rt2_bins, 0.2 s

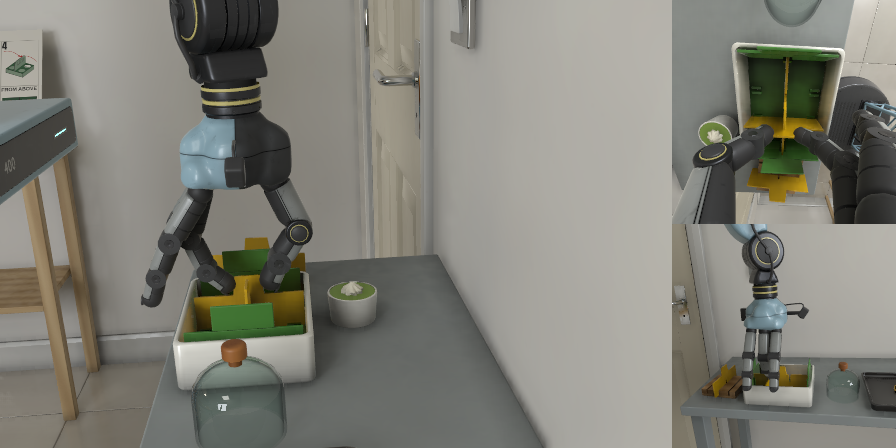R 476 -225 77, 0 1 -100, -100 -3 0, 25, tips 0 -26 176, 30 98 176, 0 23 178, -30 101 174. Camera 555 -986 384, 2 95 -32, 100 -4 -4

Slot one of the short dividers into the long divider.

0 128 128 128 128 128 128 199 128 122 129 128 128 128 128 135 130 128 128 128
